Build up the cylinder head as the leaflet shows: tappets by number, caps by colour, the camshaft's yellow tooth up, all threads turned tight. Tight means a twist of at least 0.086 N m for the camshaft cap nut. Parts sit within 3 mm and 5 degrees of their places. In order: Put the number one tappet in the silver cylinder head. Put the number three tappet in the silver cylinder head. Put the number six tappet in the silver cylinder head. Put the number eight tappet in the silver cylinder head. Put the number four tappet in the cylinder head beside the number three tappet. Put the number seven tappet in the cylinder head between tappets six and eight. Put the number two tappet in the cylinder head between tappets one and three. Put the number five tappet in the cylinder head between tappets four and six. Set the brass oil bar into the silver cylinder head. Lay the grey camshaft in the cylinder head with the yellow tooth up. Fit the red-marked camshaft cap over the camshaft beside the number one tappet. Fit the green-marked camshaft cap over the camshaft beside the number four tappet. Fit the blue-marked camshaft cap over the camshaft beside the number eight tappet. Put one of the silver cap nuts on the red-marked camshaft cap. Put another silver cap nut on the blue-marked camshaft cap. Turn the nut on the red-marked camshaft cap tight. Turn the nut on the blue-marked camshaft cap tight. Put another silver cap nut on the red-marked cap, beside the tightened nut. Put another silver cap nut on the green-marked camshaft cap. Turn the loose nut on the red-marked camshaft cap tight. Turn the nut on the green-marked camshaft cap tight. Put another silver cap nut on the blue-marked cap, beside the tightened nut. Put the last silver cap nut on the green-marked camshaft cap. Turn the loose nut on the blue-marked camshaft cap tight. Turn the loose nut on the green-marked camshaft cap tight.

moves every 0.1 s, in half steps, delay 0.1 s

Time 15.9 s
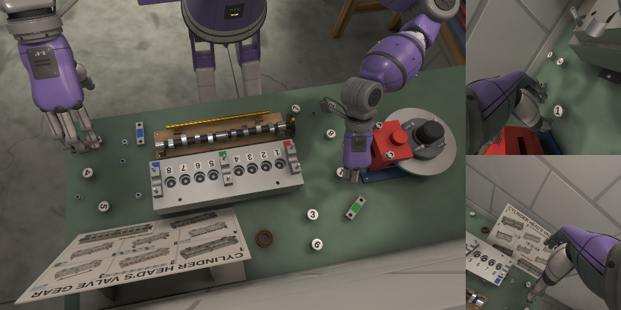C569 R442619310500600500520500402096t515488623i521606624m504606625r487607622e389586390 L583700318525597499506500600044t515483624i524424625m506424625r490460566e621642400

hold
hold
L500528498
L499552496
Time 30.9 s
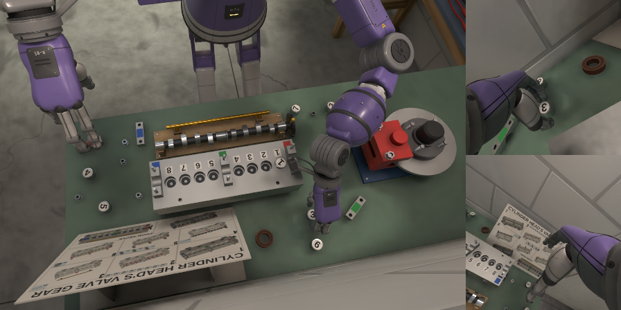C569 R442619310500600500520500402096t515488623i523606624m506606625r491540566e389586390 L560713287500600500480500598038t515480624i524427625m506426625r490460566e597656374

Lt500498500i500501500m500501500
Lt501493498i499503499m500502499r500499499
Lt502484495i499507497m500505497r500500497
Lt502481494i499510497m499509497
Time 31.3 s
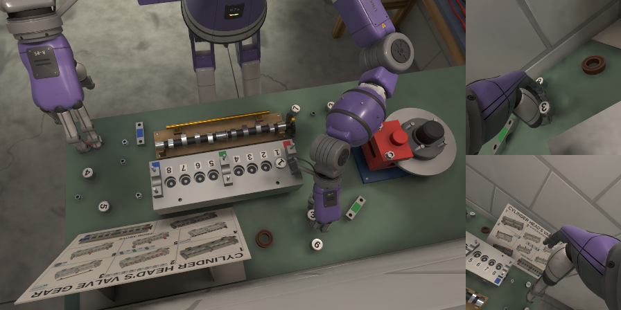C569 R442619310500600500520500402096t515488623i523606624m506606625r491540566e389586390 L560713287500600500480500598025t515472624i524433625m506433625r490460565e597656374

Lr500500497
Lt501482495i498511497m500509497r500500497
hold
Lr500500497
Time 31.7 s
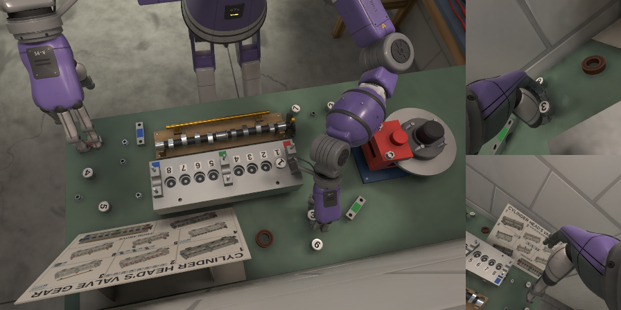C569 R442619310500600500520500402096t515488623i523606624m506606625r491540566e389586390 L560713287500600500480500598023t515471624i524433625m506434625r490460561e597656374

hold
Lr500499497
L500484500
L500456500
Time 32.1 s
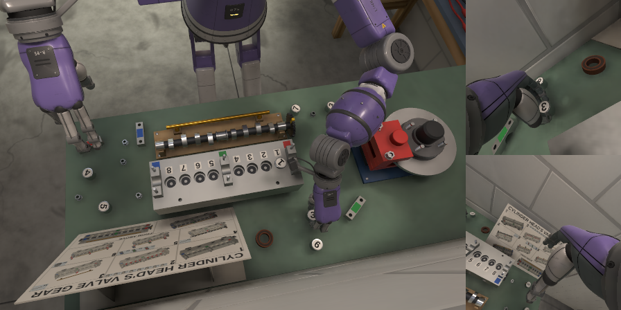C569 R442619310500600500520500402096t515488623i523606624m506606625r491540566e389586390 L560713287500600500480500598023t515471624i524434625m506434625r490459558e597656374

L493426504t502482494r500499499
L482408512
L466406521e508464490
L451416531r500499499e501468487
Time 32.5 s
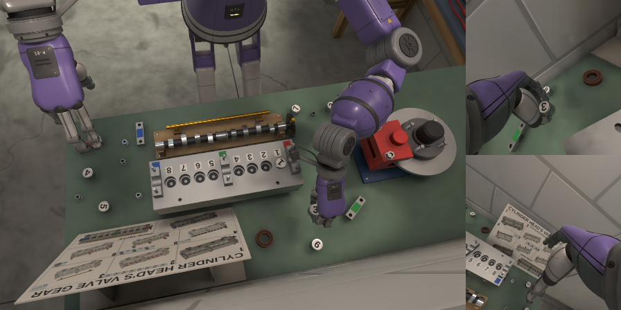C569 R442619310500600500520500402096t515488623i523606624m506606625r491540566e389586390 L557697288500600500480500598022t515471624i524434625m507434625r490458556e599651373

L435430540e492476483
L422452547e484488481
L414466550
L411478555
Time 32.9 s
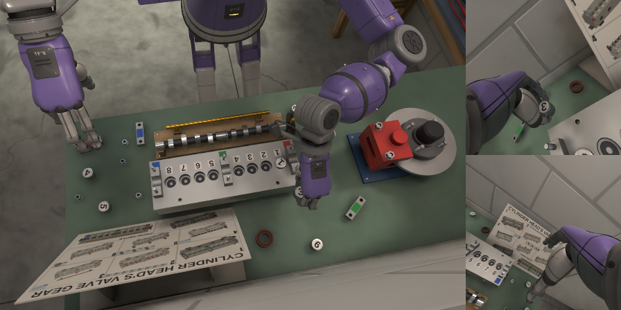C569 R442619310500600500520500402096t515488623i523606624m506606625r491540566e389586390 L543684297500600500481500598022t515471624i524434625m507434625r490457556e598646370

L407490556
L407500556
L416514550
L431526543e460520486
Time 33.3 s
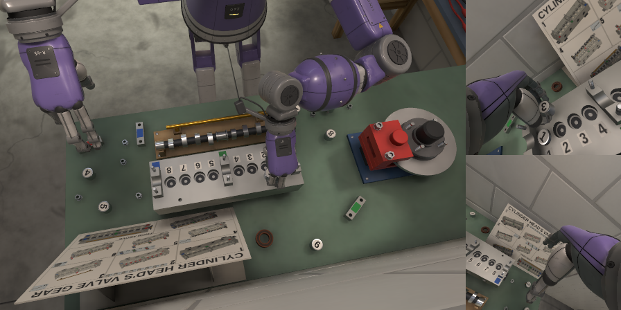C569 R442619310500600500520500402096t515488623i523606624m506606625r491540566e389586390 L525683308500600500480500598022t515471624i524434625m507434625r490457556e589648365

L457528527e474514493
L482514512e489506498
Le498504500
L500500500
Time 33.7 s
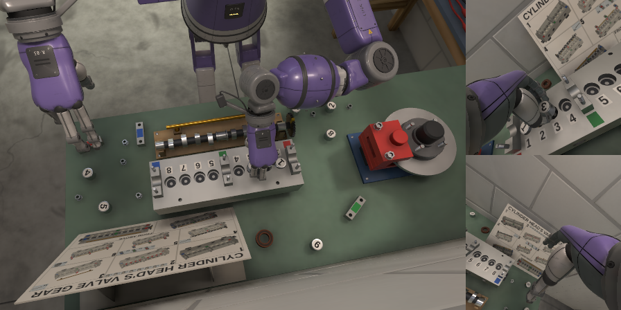C569 R442619310500600500520500402096t515488623i523606624m506606625r491540566e389586390 L517687313500600500480500598022t515471624i524434625m507434625r490457556e583651363

L500500500
L498502500
L498506502
L499510504
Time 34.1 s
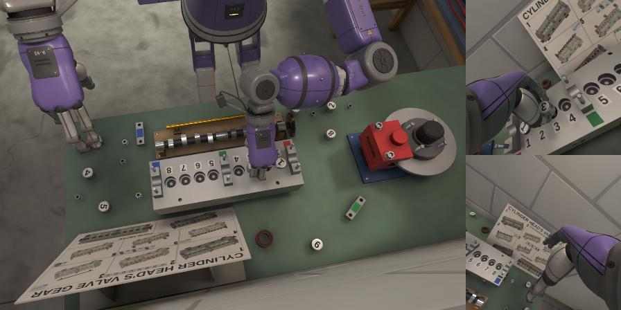C569 R442619310500600500520500402096t515488623i523606624m506606625r491540566e389586390 L517687313500600500481500598022t515471624i524434625m507434625r490457556e583652363

L499512504
L500512502
L500510500
L500512500
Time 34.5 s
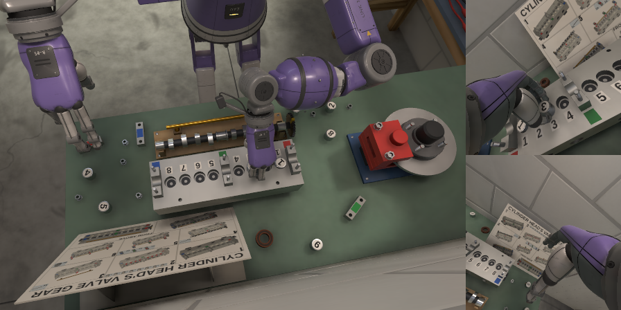C569 R442619310500600500520500402096t515488623i523606624m506606625r491540566e389586390 L517689314500600500480500598022t515471624i524433625m507434625r490457556e583653363

L500512500
L500512500
hold
hold
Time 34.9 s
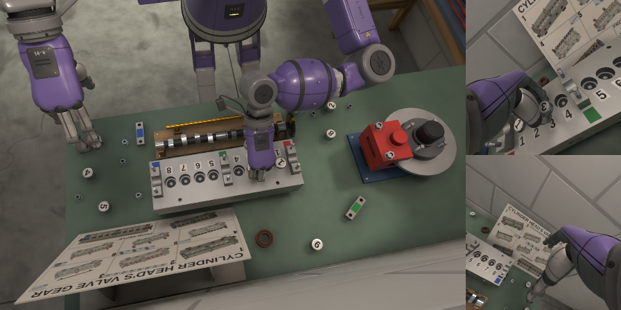C569 R442619310500600500520500402096t515488623i523606624m506606625r491540566e389586390 L517692314500600500481500598022t515471624i524434625m507434625r490457556e583654364

Lt501484495i499510497m499508497
Lt500493498i499504499m500504499
Lt500501500i500499500m501500500
Lt500501500m501499500
Lt500501500i500498500m500498500
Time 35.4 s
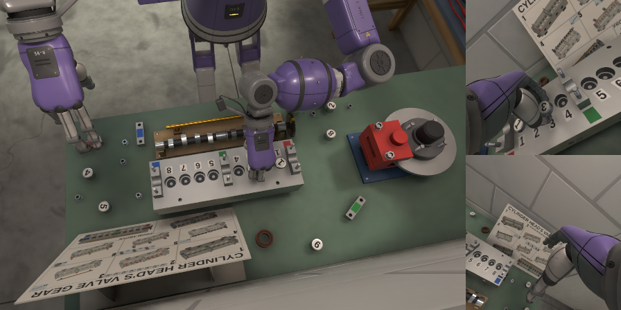C569 R442619310500600500520500402096t515488623i523606624m506606625r491540566e389586390 L517692314500600500480500598025t515473624i524433625m507433625r490457556e583654364

Lt500502500i500498500m500498500
Lt500504500i500496500m500496500
Lt500504500i500496500
Lt500504500i500496500
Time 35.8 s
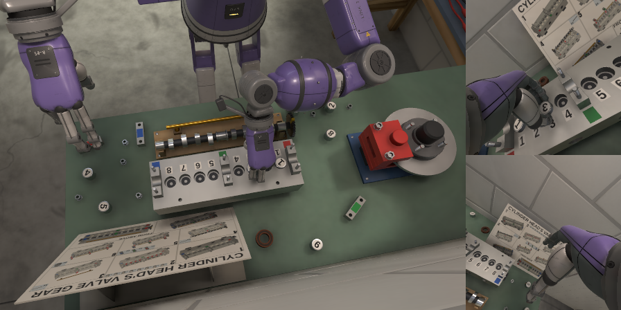C569 R442619310500600500520500402096t515488623i523606624m506606625r491540566e389586390 L517692314500600500481500598031t515475624i524430625m507430625r490457556e583654364

hold
hold
L505484495500498500500t501500500
L513462485500496500500t500501500i500498500m500498500r500500501
L533462464500488500500t500504500i500497500m500496500r500501505e511472492
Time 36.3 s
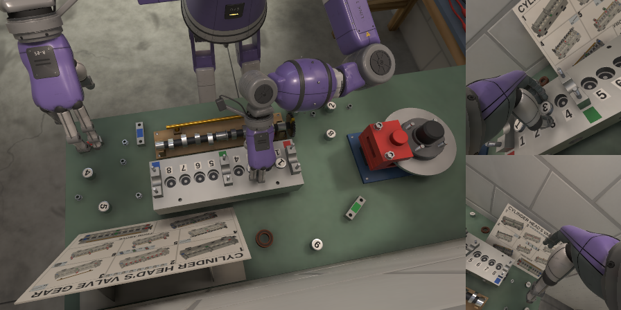C569 R442619310500600500520500402096t515488623i523606624m506606625r491540566e389586390 L517691313500600500480500598036t515478624i524427625m507428625r490457556e583654364

L557480441500482500500r500503506e516476497
L570500426500478500500r500502507e516484501
L574506421498476500500r500501505
L574512423498476500500t500501500m499499500r500500504
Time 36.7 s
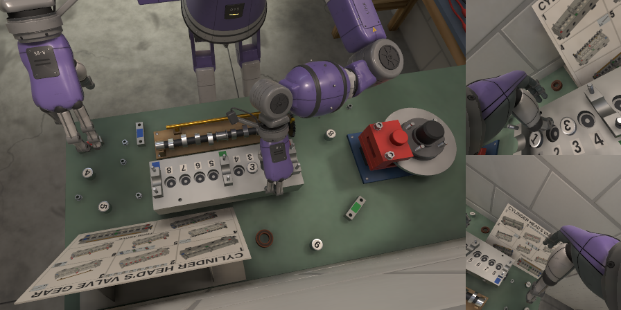C569 R442619310500600500520500402096t515488623i523606624m506606625r491540566e389586390 L527686303500600500469499595042t515481624i524424625m507425625r490460562e586649363

L574518423500476500500
L572520424500478500500
L572522424498476498500
L572526424498476498500e476490484
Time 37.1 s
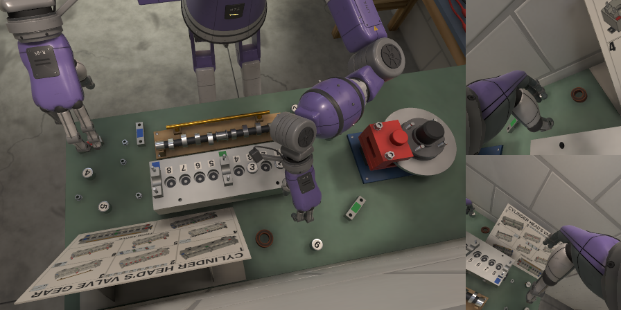C569 R442619310500600500520500402096t515488623i523606624m506606625r491540566e389586390 L542689287499600501454499589043t514482624i524424625m506424625r490460566e585648362

L568530425498478500500e467488480
L563536430498478500500e457490478
L553544442498480498500
L535534462498486498500
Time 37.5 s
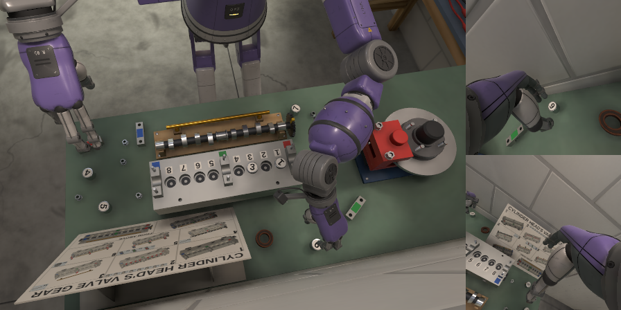C569 R442619310500600500520500402096t515488623i523606624m506606625r491540566e389586390 L557696272499600501440499580044t514482624i524424625m506424625r490460566e578646358

L517518482
hold
L498500500
hold
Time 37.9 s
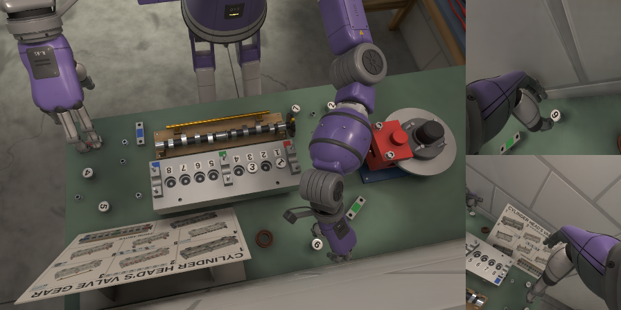C569 R442619310500600500520500402096t515488623i523606624m506606625r491540566e389586390 L562700267499600500435500576044t514482624i524424625m506424625r490460566e573646356

L498520500
L498546502
L496556503
L498548502500498500500
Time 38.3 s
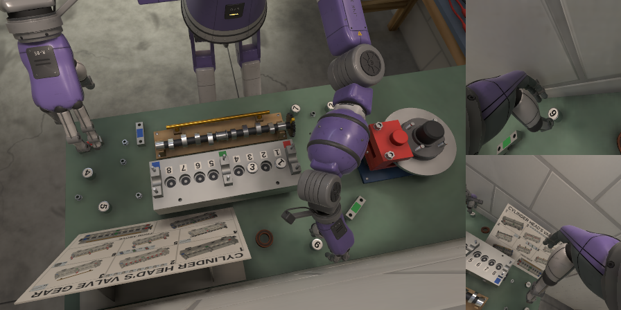C569 R442619310500600500520500402096t515488623i523606624m506606625r491540566e389586390 L561704267500600500435500576044t514482624i524424625m506424625r490460566e572648357

L500532500
L498524500
L500510500
hold
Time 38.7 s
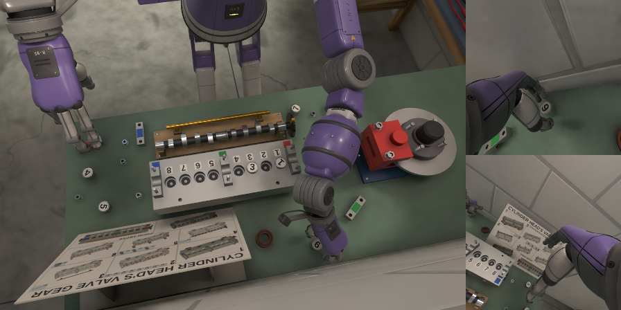C569 R442619310500600500520500402096t515488623i523606624m506606625r491540566e389586390 L561712267499600500434500575044t514482624i524424625m506424625r490460566e569651357

hold
hold
Lt501494500i500506500m500506500
Lt501489500i500511500m500511500
Li500511500m500511500
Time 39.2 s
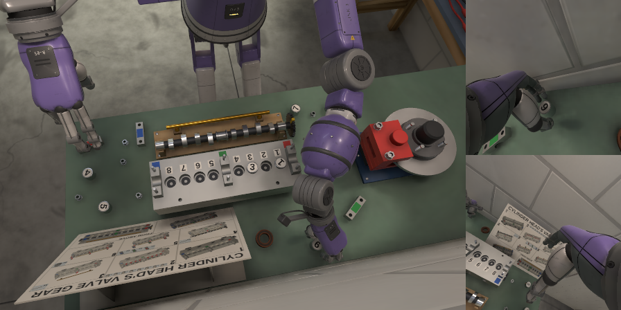C569 R442619310500600500520500402096t515488623i523606624m506606625r491540566e389586390 L561712267500600500434500575041t515481624i524425625m506425625r490460566e569651357

Lt500497500i500504500m500503500
Lt500497499i499501499m500501499r500500499
Lt501488497i499505499m500504498r500500497
Lt502481495i498509498m500508497
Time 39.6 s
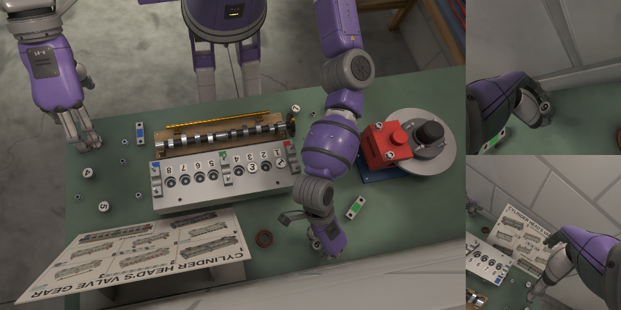C569 R442619310500600500520500402096t515488623i523606624m506606625r491540566e389586390 L561712267500600500434500575026t515474624i524433625m506433625r490460566e569651357

Lt502483495r500500497
Lt502482495i499511497m500510497r500500497
Lt501483495m500509497
Lt501489497i499508498m500506498r500500497
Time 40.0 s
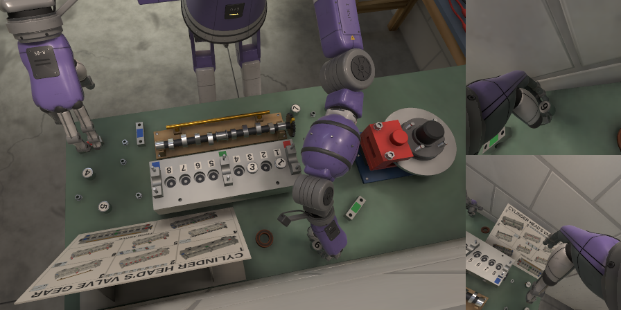C569 R442619310500600500520500402096t515488623i523606624m506606625r491540566e389586390 L561712267500600500434500575023t516471623i524433625m506434624r490460562e569651357

Lt501488497
Lr500499497
L493480504500502500500
L482454510500504500500
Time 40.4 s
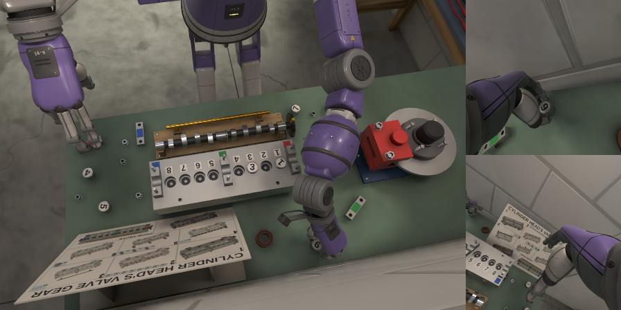C569 R442619310500600500520500402096t515488623i523606624m506606625r491540566e389586390 L561712267500600500434500575023t515472624i524434625m506435625r490460558e569651357

L459432521500506500500r500499499
L435428532500508500500e524480499
L420430539502510500500t501484496i499509498m500507498r500499499
L417434542502510500500t502482495r500499499
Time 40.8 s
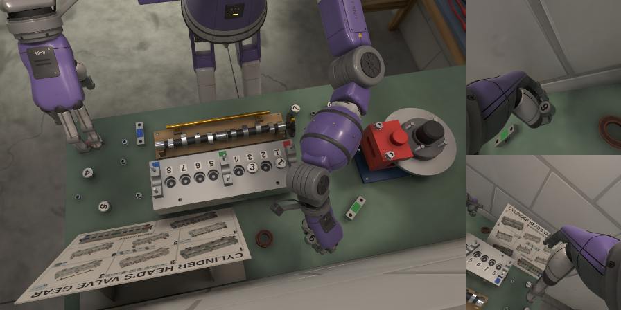C569 R442619310500600500520500402096t515488623i523606624m506606625r491540566e389586390 L553701271500600499437500578023t515472624i524434625m506435625r490458557e574649358

L413436543500510500500t502481494i499510497m500509497
L409440545500510500500
L407444546502510500500
L405446546502510500500
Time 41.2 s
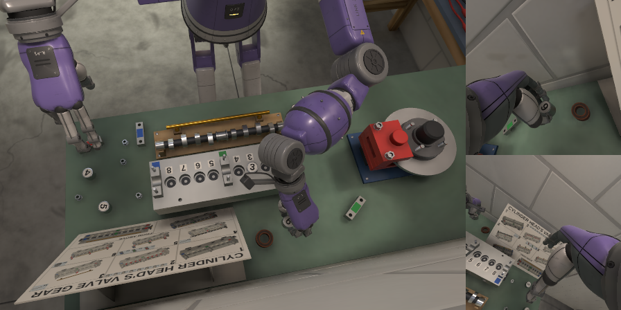C569 R442619310500600500520500402096t515488623i523606624m506606625r491540566e389586390 L536688280500600499443501582022t515471624i524434625m507435625r490457556e573646357

L405448546502510502500e464480483
L405452546502510502500e458478484
L405458546500510500500e454476483
L402462549500510500500e452460484
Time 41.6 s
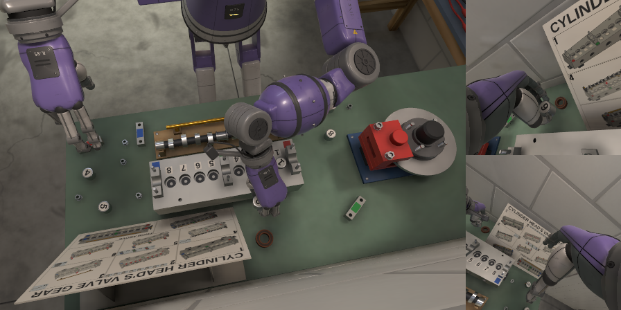C569 R442619310500600500520500402096t515488623i523606624m506606625r491540566e389586390 L517677289500600500449500586022t515471624i525434625m507435625r490457556e566643353

L404474549502510500500e451446482
L398480550500512500500e446434485
L404510549502510500500e443446489
L411532545500510502500e444464495
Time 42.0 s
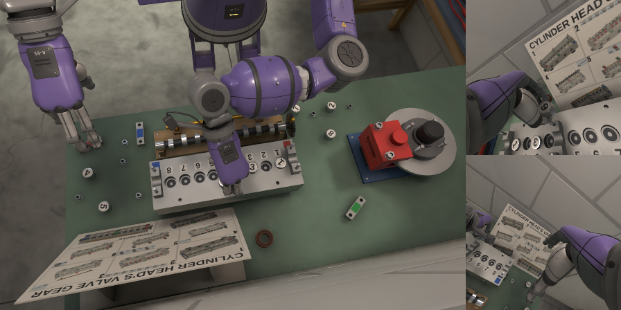C569 R442619310500600500520500402096t515488623i523606624m506606625r491540566e389586390 L497672299500600499455501589022t515471624i525434625m507435625r490457556e556633350

L437564531502508502500e457504501
L467580517500508500500e477538505
L489568506e491546506
L496532503
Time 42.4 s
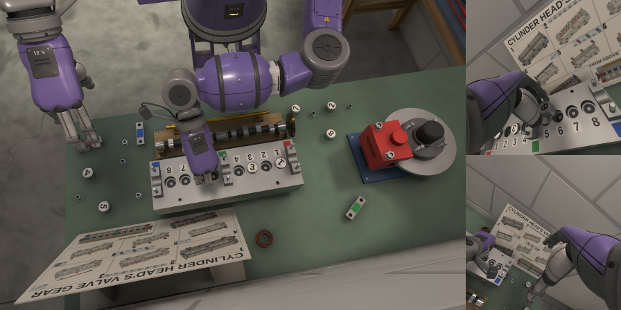C569 R442619310500600500520500402096t515488623i523606624m506606625r491540566e389586390 L483683306500600500461500592022t515471624i525434625m507435625r490457556e546632350

hold
hold
hold
L500502500
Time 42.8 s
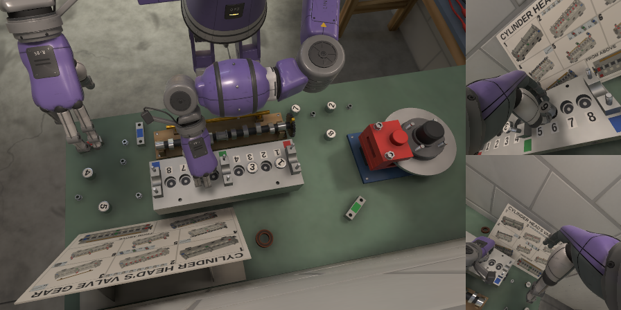C569 R442619310500600500520500402096t515488623i523606624m506606625r491540566e389586390 L483687307500600500461500592022t515471624i525434625m507435625r490457556e546635350

L500506502
L501510504
L500512502
L500512500
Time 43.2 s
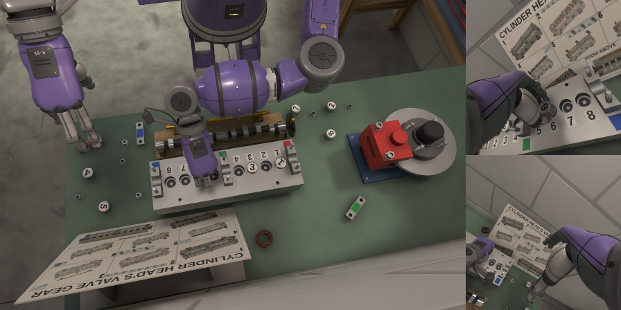C569 R442619310500600500520500402096t515488623i523606624m506606625r491540566e389586390 L483688307500600500462500592022t515471624i525434625m507435625r490457556e546636351

L500512500t503482494
L500510500
L500510500
L500508500
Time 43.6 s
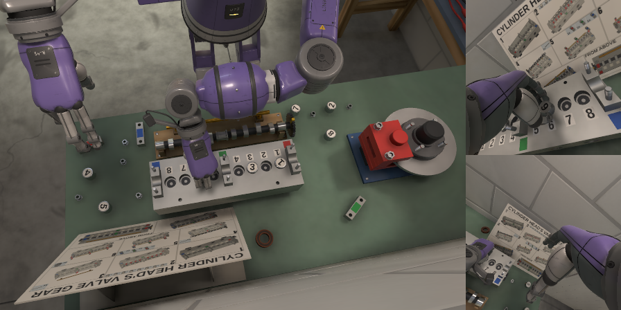C569 R442619310500600500520500402096t515488623i523606624m506606625r491540566e389586390 L483691307500600500462500592022t516471624i525434625m507435625r490457556e546637351

hold
L500502500
hold
Lt502483495i498510497
Lt501492498i499505499m500504499
Lt500501500i500499500m500499500
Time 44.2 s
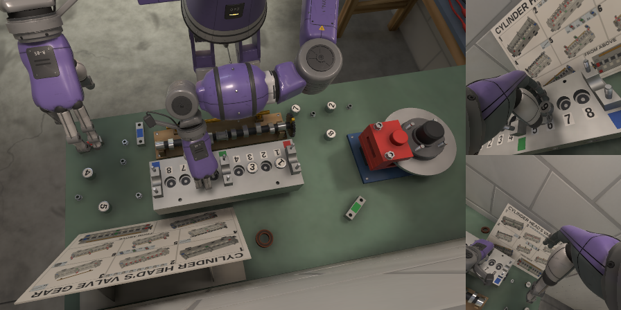C569 R442619310500600500520500402096t515488623i523606624m506606625r491540566e389586390 L483692307500600500461500592022t516471624i524434625m507435625r490457556e546638351

hold
Lt500501500i500498500m500498500
Lt500502500i500498500m500498500
Lt500503500i500497500m500497500
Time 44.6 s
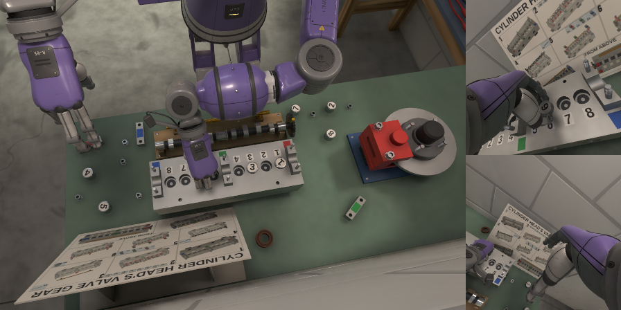C569 R442619310500600500520500402096t515488623i523606624m506606625r491540566e389586390 L483692307500600500461500592026t516473624i525432625m507433625r490457556e546638351

Lt500505500i500496500m500495500r500502504
Lt499504500i499497500r500501505
Lr500501505
Ri500498501 Lr500501506
